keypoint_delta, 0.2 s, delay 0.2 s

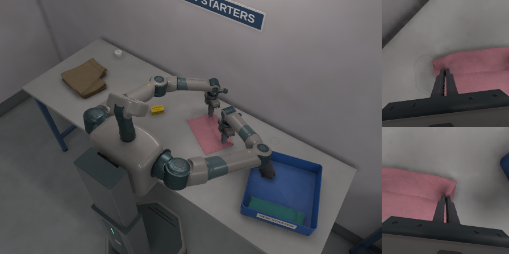R 235 1520 1113, -1 100 0, 40 0 -92, 6. L 162 1514 1326, 0 100 -1, 40 0 -92, 6. Base. Camera 1565, 2 78 63, 100 -2 0

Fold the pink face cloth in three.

R496516497484500499487500491 L504514501489500491485500499 B500500500
